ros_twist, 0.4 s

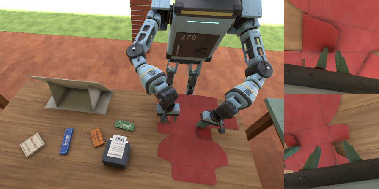R 588 -139 116, 0 15 -99, 2 -99 -15, 60. L 557 63 27, 0 -34 -94, 0 -94 34, 21. Base. Camera 1016 -225 867, -61 -8 -79, -13 99 0

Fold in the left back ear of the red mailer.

right_twist: {linear: {x: 0.009, y: -0.062, z: -0.004}, angular: {x: -0.13, y: -0.01, z: 0.00}}
right_gripper: {position: 0.060}
left_twist: {linear: {x: 0.000, y: 0.000, z: 0.000}, angular: {x: 0.00, y: 0.00, z: 0.00}}
left_gripper: {position: 0.022}
cmd_vel: {linear: {x: 0.000, y: 0.000}, angular: {z: 0.000}}
